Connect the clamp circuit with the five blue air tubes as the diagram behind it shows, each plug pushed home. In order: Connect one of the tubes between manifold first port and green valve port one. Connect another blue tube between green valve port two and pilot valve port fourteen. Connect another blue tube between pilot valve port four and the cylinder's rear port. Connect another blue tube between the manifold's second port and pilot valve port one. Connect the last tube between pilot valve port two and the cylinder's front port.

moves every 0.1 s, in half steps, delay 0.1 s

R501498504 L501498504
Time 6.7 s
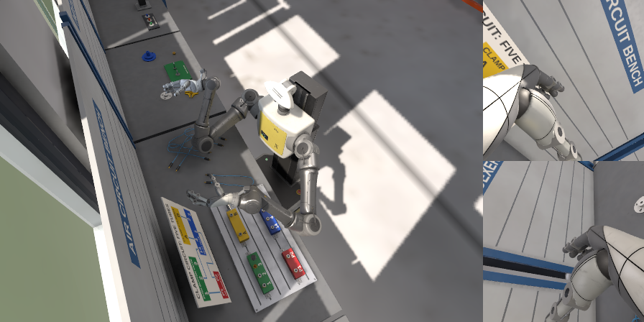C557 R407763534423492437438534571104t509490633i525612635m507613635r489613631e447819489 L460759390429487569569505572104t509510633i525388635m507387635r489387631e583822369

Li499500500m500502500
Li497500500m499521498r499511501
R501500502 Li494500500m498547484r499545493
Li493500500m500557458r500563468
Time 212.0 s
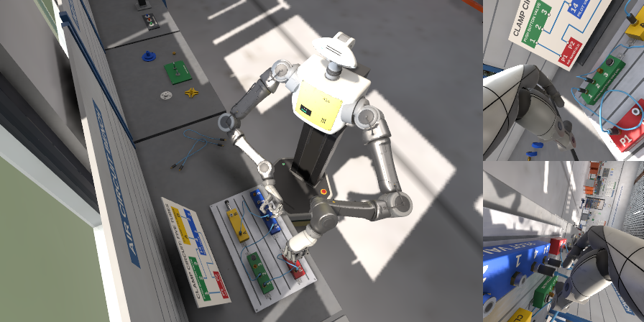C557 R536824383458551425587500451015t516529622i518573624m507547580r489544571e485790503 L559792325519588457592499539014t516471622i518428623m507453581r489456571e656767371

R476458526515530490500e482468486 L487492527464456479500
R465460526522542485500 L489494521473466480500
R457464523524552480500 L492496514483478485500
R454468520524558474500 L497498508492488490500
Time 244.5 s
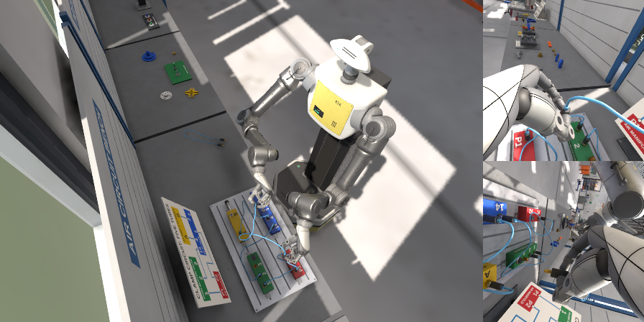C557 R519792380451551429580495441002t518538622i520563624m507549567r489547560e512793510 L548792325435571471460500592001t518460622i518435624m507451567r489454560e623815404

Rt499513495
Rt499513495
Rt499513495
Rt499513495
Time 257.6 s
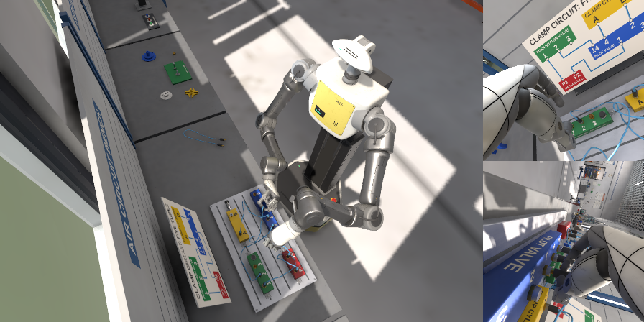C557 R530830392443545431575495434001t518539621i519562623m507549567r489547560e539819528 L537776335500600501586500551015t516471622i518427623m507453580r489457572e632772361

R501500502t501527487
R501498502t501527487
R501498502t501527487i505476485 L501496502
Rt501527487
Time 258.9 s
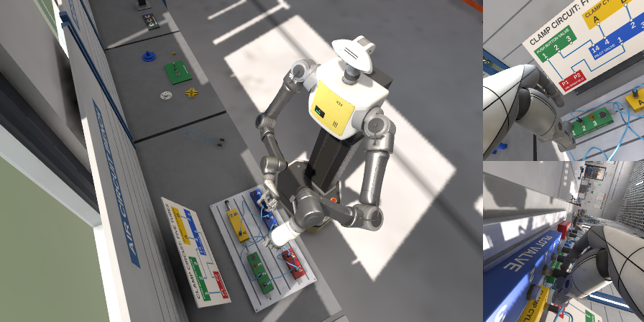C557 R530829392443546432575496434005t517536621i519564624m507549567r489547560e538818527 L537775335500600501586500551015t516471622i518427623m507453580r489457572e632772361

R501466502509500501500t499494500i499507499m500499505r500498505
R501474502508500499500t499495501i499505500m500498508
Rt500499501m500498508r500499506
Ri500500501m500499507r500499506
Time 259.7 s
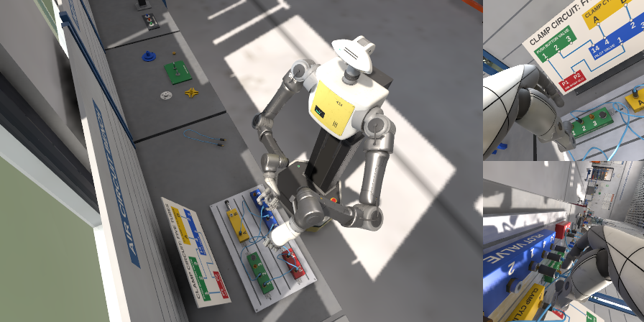C557 R530824392443551435575500434010t517532622i518570624m507547579r489544571e534815524 L537775335499600501586500551015t516471622i518427623m507453580r489457572e632772360

R497500499t501505500i501495500
Rt501505500i501495500
Rt501505500i500495500
Rt501505500i500495500
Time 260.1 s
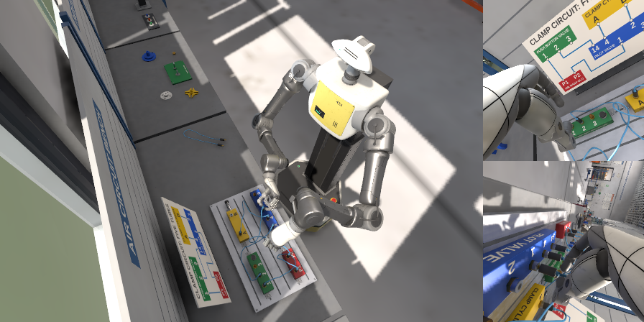C557 R530824392443551435575500434000t518539622i519563624m507547580r489543571e534815524 L537776335500600501586500551015t516471622i518427623m507453580r489457572e632772360

R501500504t501505500i500495500
Rt501505500i501495500
R501504502t501505500i501495500
R501508504t501506499i500497499
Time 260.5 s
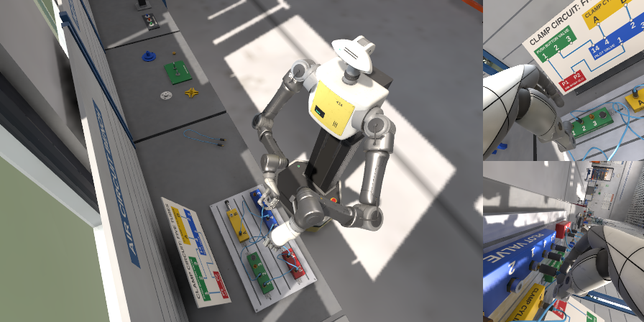C557 R530824392443550435575500434000t518542623i519559625m507547580r489543571e534815524 L537775335499600501586500551015t516471622i518427623m507453580r489457572e632772361

R501512504t500502499
R501518504t501507497i501493496m500500499r500500499
R501524504t501507497m500500498r500500498
R500532504t501508497i502492496m500500497r500500497
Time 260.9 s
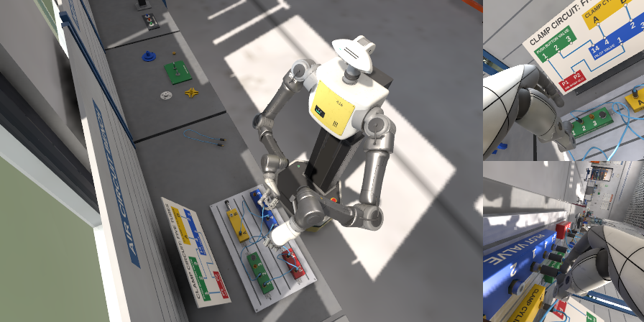C557 R531825392443550435575500434000t518542623i519559624m507547579r489543570e535816524 L537775335499600501586500551015t516471622i518427623m507453580r489457572e632772361

R499538503t501509497i502491496m500500497
R499538503t501508498i501493497
R497540503
R496540501t501510498i501492497m500500499r500501499
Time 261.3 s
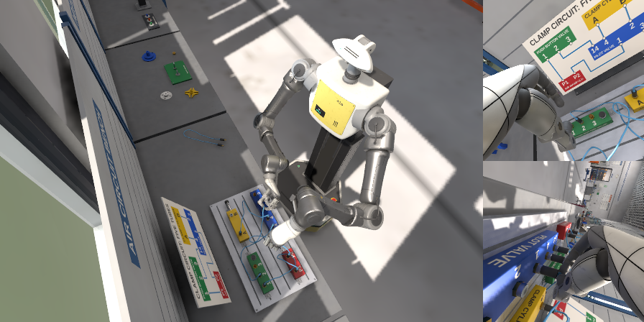C557 R531826392443549434575499434000t518541622i519558624m507547577r489543568e536816525 L538775335499600500586500551015t516471622i518427623m507453580r489457572e632772361

R496536501t501511497i501492496
R497528503t502512497i502491496r500501499
R497518503t502513497i502490495m500500499r500500499
R499510503t502514497
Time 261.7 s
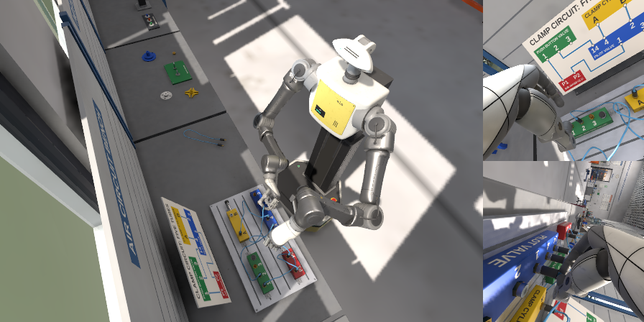C557 R531826392443550435575500434000t518541622i519558624m507547576r489544567e535816525 L537776335500600501586500551015t516471622i518427623m507453580r489457572e632772361

R499508503t502514496i502489494m500500499r500500499
R499508503t502515495i503488493m500500499
Rt501512496i502490495
Rt501507498i500493497
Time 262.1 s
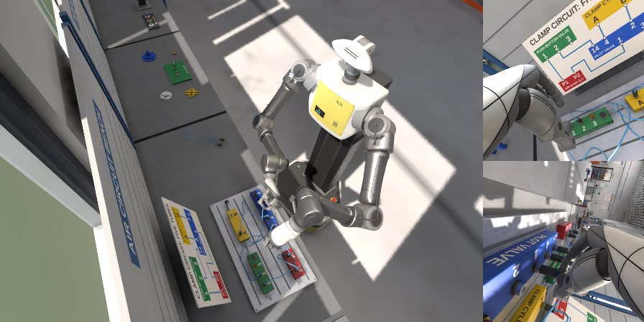C557 R531825392443550435575500434000t518544622i523558624m507547574r489544566e535816524 L537775335499600501586500551015t516471622i518427623m507453580r489457572e632772360

hold
Rt501507498i500494497m499500501r500500501
hold
R499506503t500506498i500495497m500500502 L501502502497500499500
R501500502500500500500t499499499i499502499m500500502r500499502 L503506503492500495500
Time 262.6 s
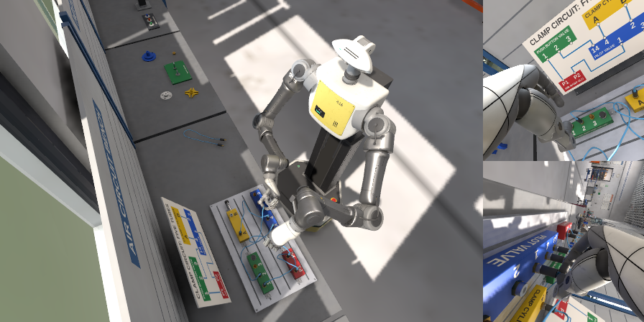C557 R531826392443550435575500434000t518542623i520558624m507547575r489544567e535816525 L537776335500600500586500551015t516471622i518427623m507453580r489457572e632772361

R501496502t498490500i498511500m500500502r500499504 L508514503481500490500
R501496502t498487500i498514500m500500502 L513526506469500482500
Rt498488500m500500502 L518538508458500475500
Rt499495500m500500502r500500501 L521546509449500468500
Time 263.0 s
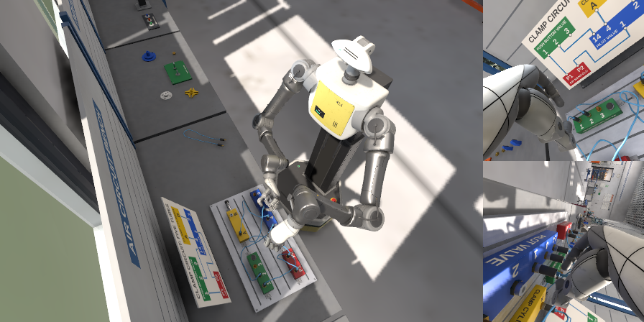C557 R531825392443550435575500434013t516530622i518571624m507547578r489543571e534816524 L540781334511597480586500551015t516471622i518427623m507453580r489457572e634773360

R502496506m500500502 L523552508444500466500
R503490507 L522552507447500467500
R503482514502502499500 L520546503455500472500
R504472522505506496500 L516534502466500479500
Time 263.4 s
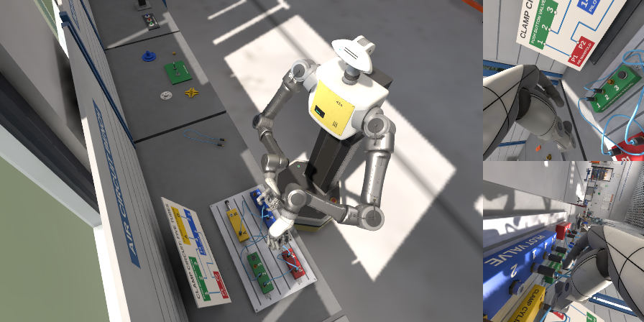C557 R531824393443551435575500434015t516529622i517573624m507547580r489543571e534816525 L545791333531579447586500551015t516471622i518427623m507453580r489457572e635775361

R503462529511512489500 L512522504477500485500
R498458535520518479500 L506510504488500492500
R491456538527526470500
R482458537532532462500
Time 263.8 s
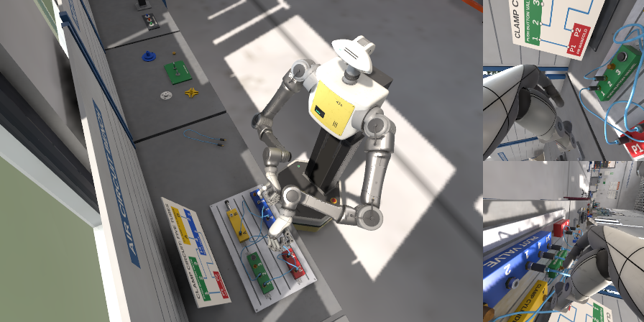C557 R531817400444565449566499425015t516529622i517573624m507547580r489543571e532814523 L547793333536570439586500551015t516471622i518427623m507453580r489457572e634776362

R475464535535536457500
R471468535533536453500e493480449
R467472536530536450500e481474462
R463476538527538447500e462466478
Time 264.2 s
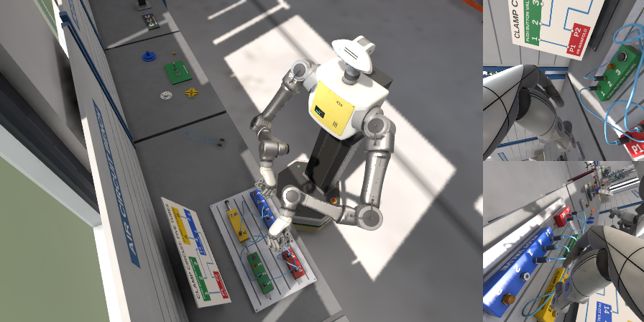C557 R526812408461590479545499411015t516529622i517573624m507547580r489543571e530810514 L547793333536571439586500551015t516471622i518427623m507453580r489457572e634776362

R458478540522538446500
R455482539520538445500
R455484539515536445500
R455488539511536444500
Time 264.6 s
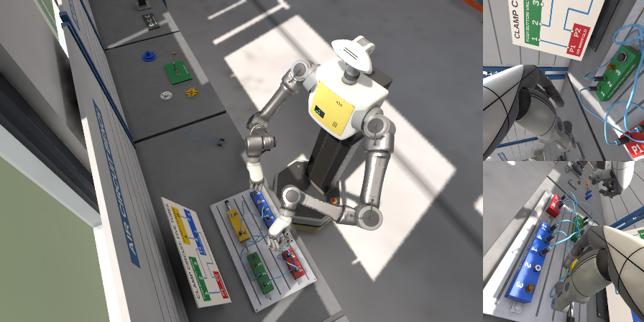C557 R518808417496600498520499402015t516529622i517573624m507547580r489543571e525806513 L547793333536571439586500551015t516471622i518427623m507453580r489457572e634776362

R451492540508536443500
R451494540504536445500
R453494540501534448500
R459498537499530453500
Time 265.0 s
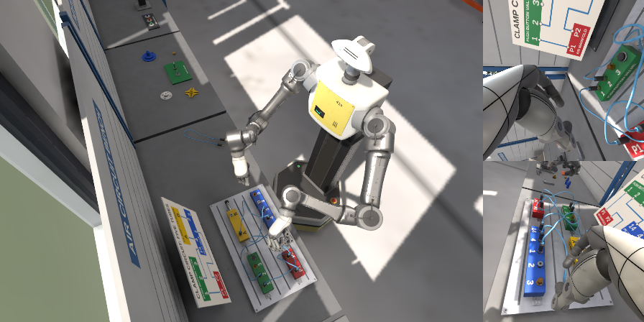C557 R510807425535594497494500400015t516529622i517573624m507547580r489543571e526808516 L547793333536571439586500551015t516471622i518427623m507453580r489457572e635776362

R468500529496524463500e499506526
R480500521496518474500e492502529
R488498513497512486500e489498521
R496498506498504494500
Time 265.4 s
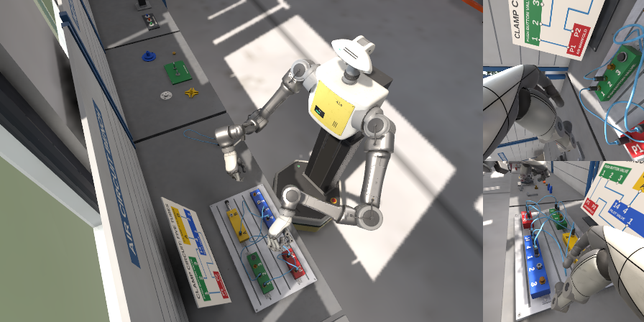C557 R506807429553584489480500402015t516529622i517573624m507547580r489543571e526809521 L547793333536571439586500551015t516471622i518427623m507453580r489457572e635776362

hold
R501500502500500500500
R501498502
hold
hold
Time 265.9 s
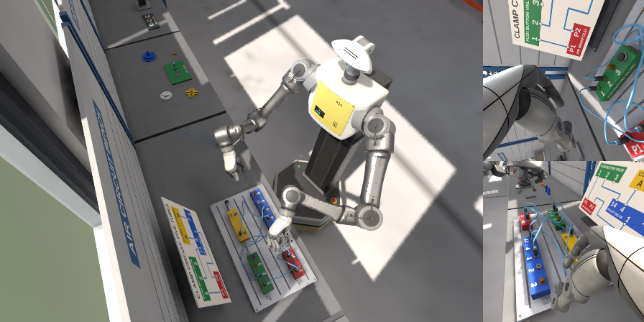C557 R505806429553584489480500402015t516529622i517573624m507547580r489543571e526809521 L547793333536571439586500551015t516471622i518427623m507453580r489457572e634776362

R503498501
hold
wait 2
B500498499
B499490496
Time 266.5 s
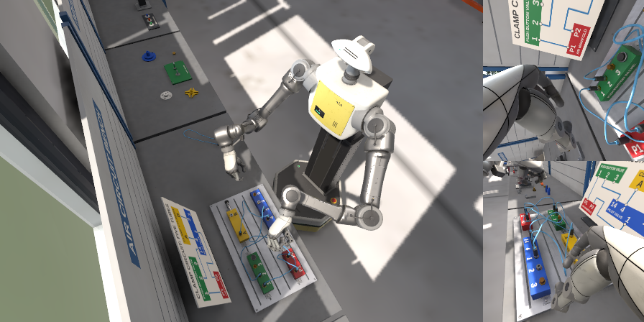C557 R505806429553584489480500402015t516529622i517573624m507547580r489543571e526809522 L547793333536571439586500551015t516471622i518427623m507453580r489457572e634776362

B499479491
B498466486
B497455482
B496446478
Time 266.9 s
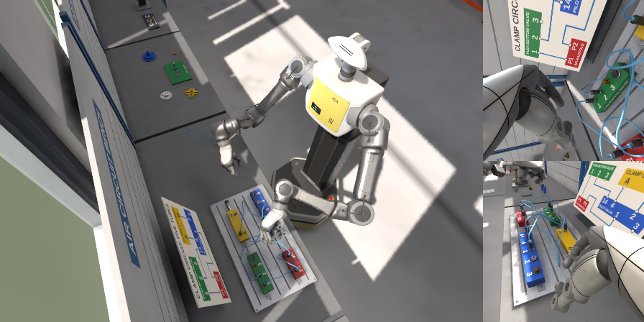C557 R498806440553584488477500403015t516529622i517573624m507547580r489543571e522809530 L537794343534571438588500548015t516471622i518427623m507453580r489457572e627776368

B495439475
B495435473
B494432471
R503498501 B494432471
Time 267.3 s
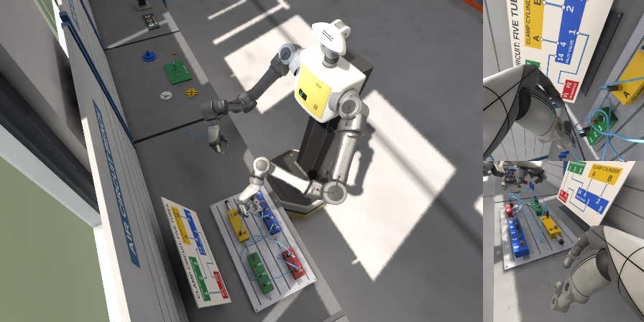C557 R478806477552584483469500405015t516529622i517573624m507547580r489543571e508809567 L508793377529571435591500541015t516471622i518427623m507453580r489457572e598776396

B494434472
B495439474
B496446477
B497454481
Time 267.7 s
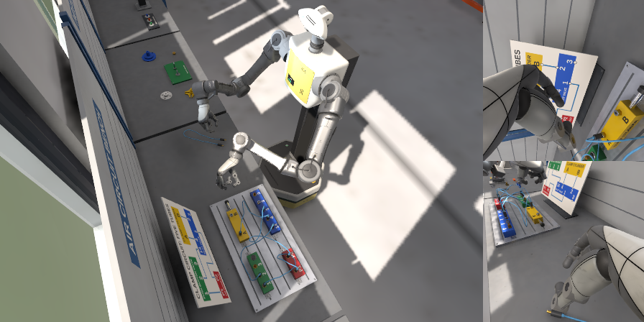C557 R462807511550584479462499408015t516529622i517573624m507547580r489543571e500809598 L485793410524570433594500534015t516471622i518427623m507453580r489457572e577776421

B498464485
B499476490
B499489495
hold
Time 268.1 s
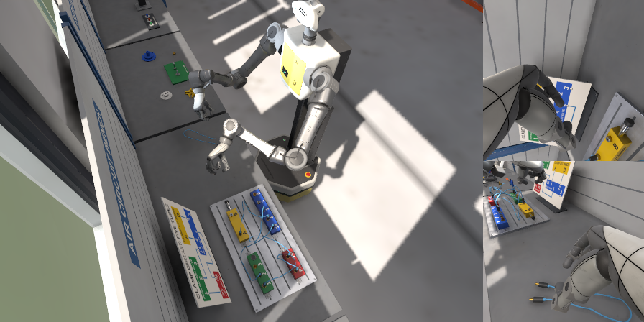C557 R456807526550584477459499409015t516529622i517573624m507547580r489543571e496809611 L476793424522570432595500531015t516471622i518427623m507453580r489457572e568776432

hold
hold
hold
hold
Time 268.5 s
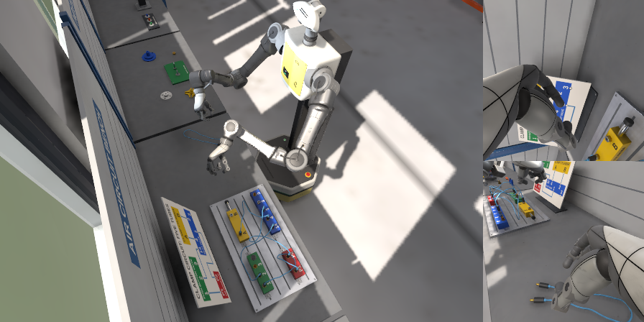C557 R457806525550584478459500409015t516529622i517573624m507547580r489543571e497809611 L477794422522571433595500531015t516471622i518427623m507453580r489457572e568776432

R501510502500496500500
R503524492500492500500
R505546485500484500500
R505568481500478500500
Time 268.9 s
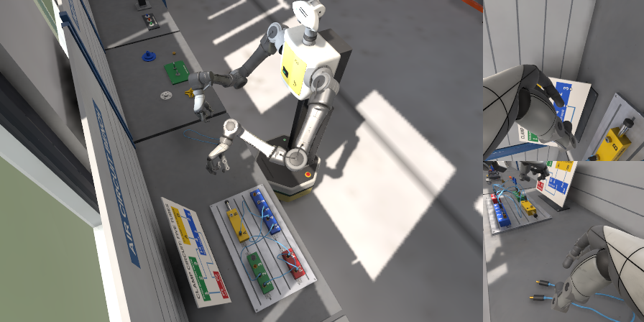C557 R457812524551584481465500406015t516529622i517573624m507547580r489543571e497809611 L476793423522571433595500531015t516471622i518427623m507453580r489457572e568776432

R507590480500474500500
R511600479498472501500
R512592482498476501500
R512574487501484502500
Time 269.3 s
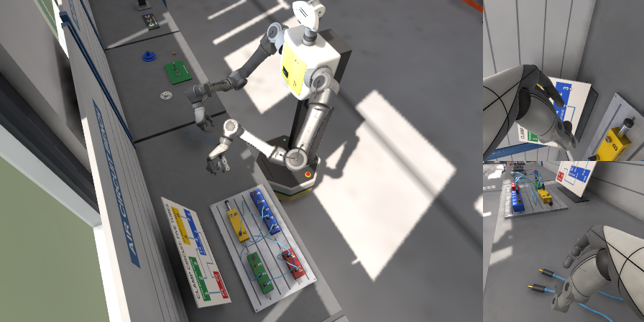C557 R459831519554583490483500401015t516529622i517573624m507547580r489543571e497809607 L476793423522571433595500531015t516471622i518427623m507453580r489457572e568776432

R510548494501492502500
R508528499
R505512502
hold
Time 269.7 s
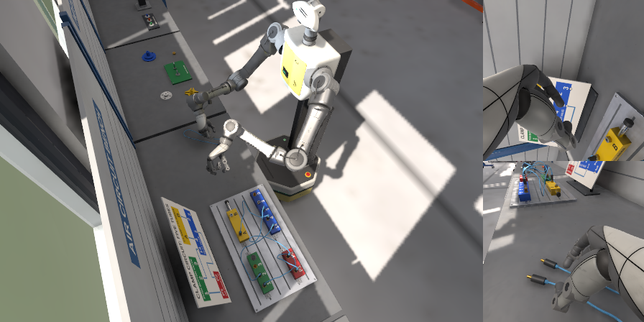C557 R460839518554584493487500401015t516529622i517573624m507547580r489543571e498809606 L476793423522571433595500531015t516471622i518427623m507453580r489457572e568776432

hold
hold
R506502500
R515508499
R527518498e513510506
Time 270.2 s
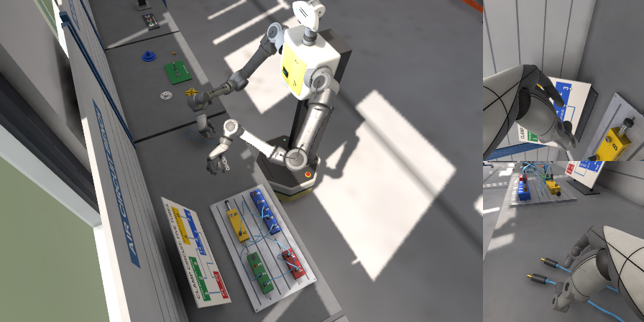C557 R461840518554584493487500401015t516529622i517573624m507547580r489543571e499810606 L476793423522571433595500531015t516471622i518427623m507453580r489457572e568776432

R537526496e513512517
R539530496500502500500e515512516
R535528497
R527524498
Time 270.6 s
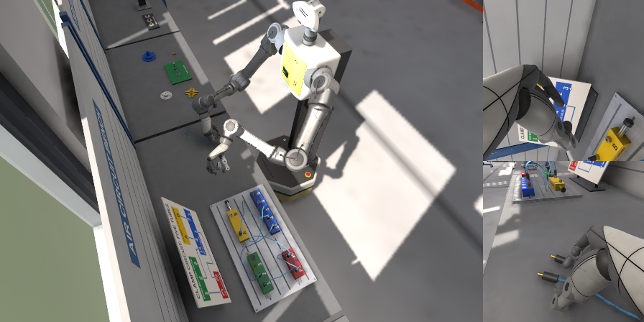C557 R469846517554584492486500401015t516529622i517573624m507547580r489543571e502813609 L476793423522571433595500531015t516471622i518427623m507453580r489457572e568776432

R521520498
R513512499
R509510501
R504508500
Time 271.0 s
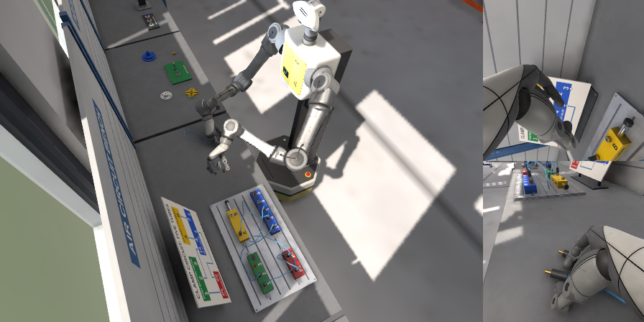C557 R472849516554584492486500401014t516529622i518572624m507547580r489543571e505815610 L476793423522571433595500531015t516471622i518427623m507453580r489457572e568776432

hold
hold
hold
Rt500503500i500496500
Rt501505500i501495500
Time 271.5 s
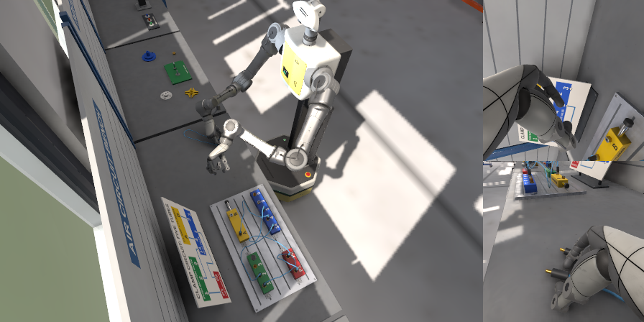C557 R472849516554584492486500401014t516529622i518572623m507547580r489543571e505815610 L476793423522571433595500531015t516471622i518427623m507453580r489457572e568776432

hold
Rt501504500i501496500
Rt500503501i500496501
Rt501503501i500496501
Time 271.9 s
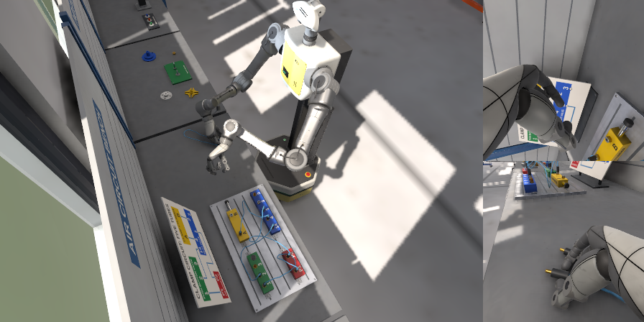C557 R472849516554584492486500401006t517534621i519566623m507547580r489543571e505815610 L476793423522571433595500531015t516471622i518427623m507453580r489457572e568776432

R501500502t500504501i500496501
Rt500501500i500499499
Rt501511496i502489494m500500498r500500498
Rt502521490i504479487m500500496r500500497
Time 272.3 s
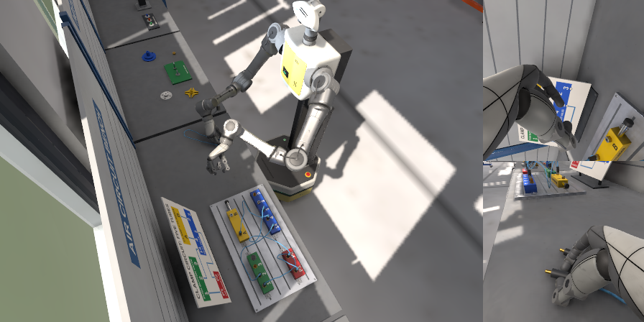C557 R472849516554584492486500401003t517536622i519564624m507547580r489543571e505815609 L476793423522571433595500531015t516471622i518427623m507453580r489457572e568776432

Rt503527487i505475483r500500497
Rt503526488i505476484m500500497r500500497
R501496502t502521492i503481489m500500497r500500497
R501492502t501515495i502486493m500500497r500500497 L501498504500504500500
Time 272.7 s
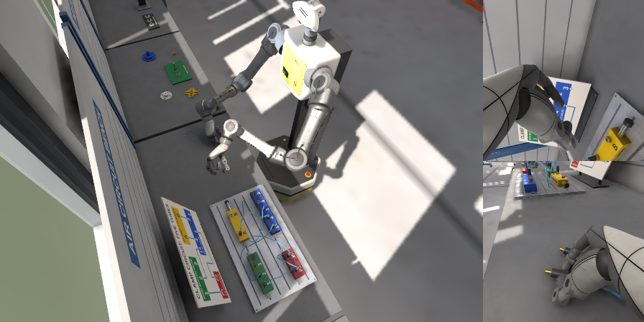C557 R472849516554584492486500401000t518538621i519562622m507547575r489543567e505815610 L476793423522571433595500531015t516471622i518427623m507453580r489457572e568776432

R501478502t501511497i502489496m500500497r500500497 L495502510500512500500
R503458501t501511496i502489495m500500497r500501497 L490506519500524500500
R503432501498502501500t501512496m500500497r500501497 L484512530500540500500
R500408500t501512496m500500497r500501497 L476516539500554500500
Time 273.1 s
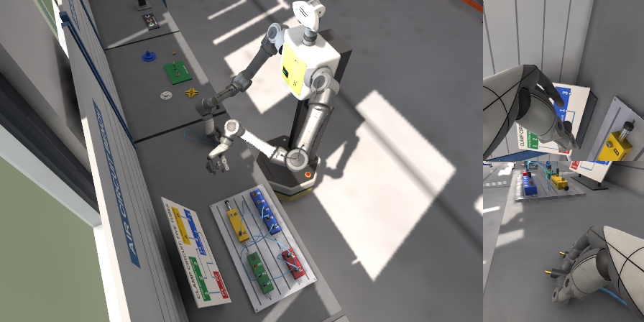C557 R472844516554584492485500401001t518538622i520562623m507547571r489544563e504814610 L474795425514571431598499519015t516471622i518427623m507453580r489457572e571776430

R500392500500504500500t501515494i502486492m500501497r500501498 L472520545501562502500
R499384498500504500500t502517493i503483490r500501499 L471522548501568502500
R500384496500506500500t502520492i504481489m500502499r500502499 L470524546501570502500
R500382494499506498500t502523490i504479487e467472474 L470524544501570502500e530474478
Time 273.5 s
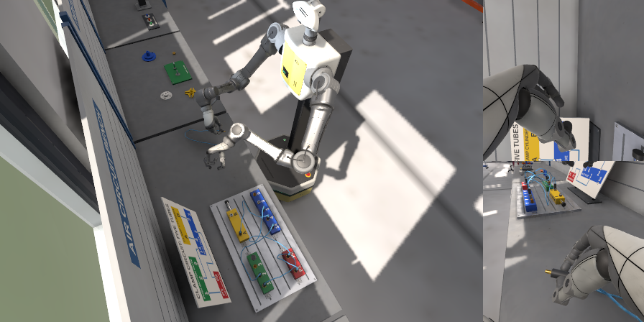C557 R471822516553584490482499402001t518538621i519562623m507548568r489545561e498810609 L467799434483570431597499475015t516471622i518427623m507453580r489457572e580774427

R500384494501506497500t503525489i505477485e464468469 L472520539503560501500
R499384492t503526488i505475484 L479514529503548501500
R498384490500504500500t503526488 L485508521503534501500
R498384488500506500500t503526488 L492504514500520500500
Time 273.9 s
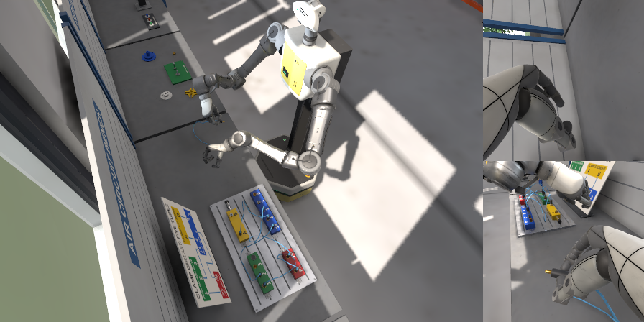C557 R471798513553584488478500402001t518538621i519562623m507549568r489547560e490802604 L461803441458570443580500440015t516471622i518427623m507453580r489457572e583769423

R497384486500506500500t503526488e446438476 L498500507500508500500
R495384482499506498500t502526488e440426483
R495386481499506498500t502523489i505478486 L501498502
R496386478497506499500t501518492i503482490m500500499r500500499
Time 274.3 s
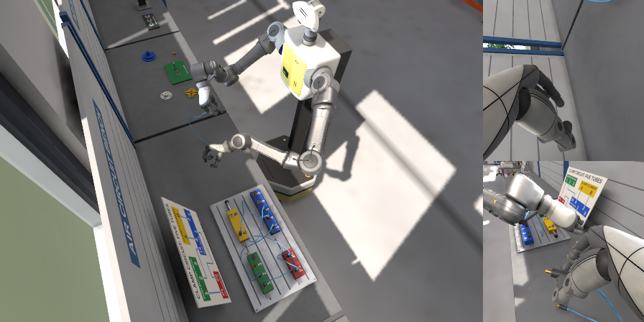C557 R470774510552584486474500404001t518538621i519562623m507549568r489547560e479788599 L460804442455570446577500436015t516471622i518427623m507453580r489457572e583768423

R496386474498506501500t501512496i503488494m500500498e454416469
R495388470500506500500t501511496i501489494m500500499e451404474
R492390467500506500500t501511496e460404468
R490392463t501511496m500500501r500500501
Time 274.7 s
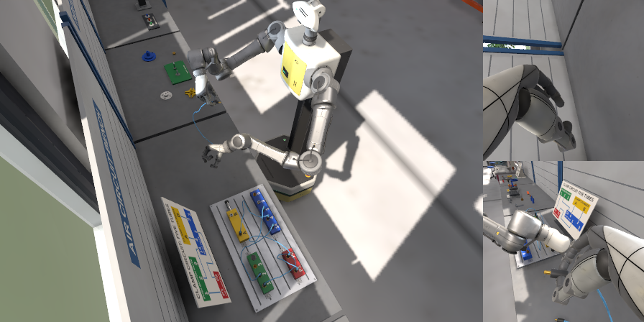C557 R468751503552584484470500405002t518538622i520562623m507549566r489547559e470770592 L460804442455571446577500436015t516471622i518427623m507453580r489457572e583768423

R490394457498506501500t501512496
R489398450498506501500t501513495i502487494
R489404444498508501500t501513495
R486408437498508501500t502516494i503485492
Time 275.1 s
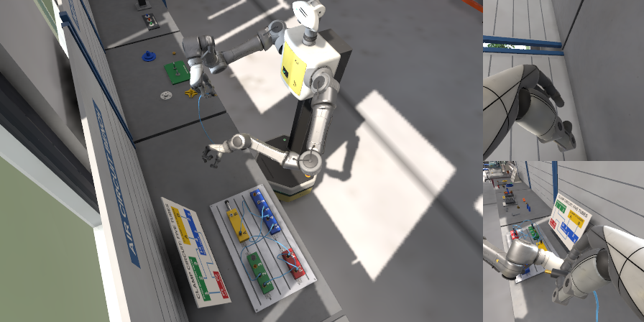C557 R465730493551584482467500406002t518538622i519562623m507549567r489547560e467750582 L460804442455571446577500436015t516471622i518427623m507453580r489457572e583768423

R486420435498506501500t502519492i504482490
R484432437498506501500t502521491i503480488
R489454450t503524489i504477486
R493472466t503526487i506476484
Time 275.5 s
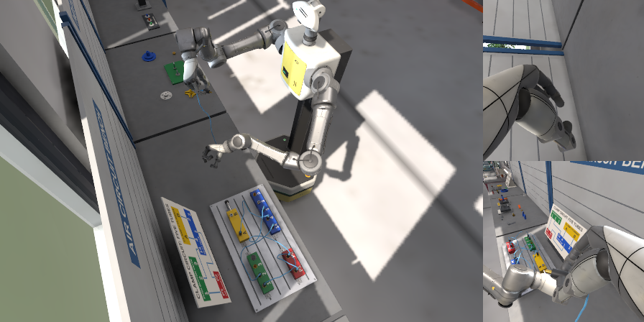C557 R462714479551584480463500407001t518538622i519562623m507549567r489547560e469733571 L460804442455571446577500436015t516471622i518427623m507453580r489457572e583768423

R495486482t503526487
Rt503523489i505478486
R501498504500502500500t502518493i504483491m500500499r500500499
R502500506500502500500t501512496i502488494
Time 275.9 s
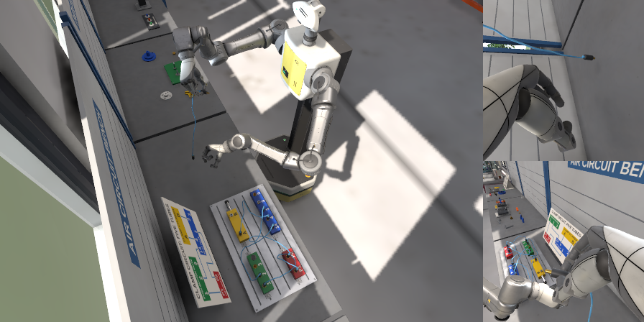C557 R461712475550584479462500407001t518538621i519562623m507549567r489547560e470730569 L460804442455571446577500436015t516471622i518427623m507453580r489457572e583768423

Rt501511496i502489495
Rt501511496
Rt501512496m500500501r500500501
Rt501512495
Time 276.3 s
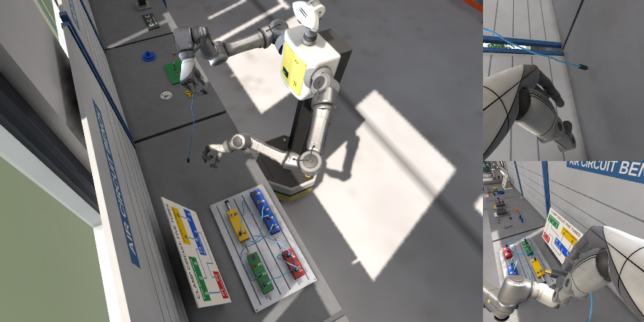C557 R461712475550584479462500408002t518538622i519562623m507549566r489547559e470731569 L460804442455571446577500436015t516471622i518427623m507453580r489457572e583768423

Rt501512495
Rt501512495
Rt501512496
Rt501512496
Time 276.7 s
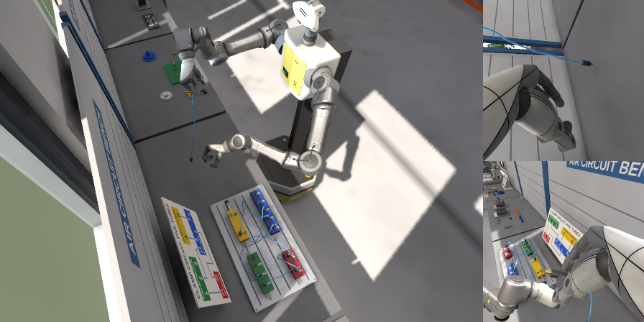C557 R461712475550584479462500408002t518538621i519562623m507549567r489547560e470731569 L460804442455571446577500436015t516471622i518427623m507453580r489457572e583768423

Rt501512496
Rt501512495
Rt501512495
Rt501512496
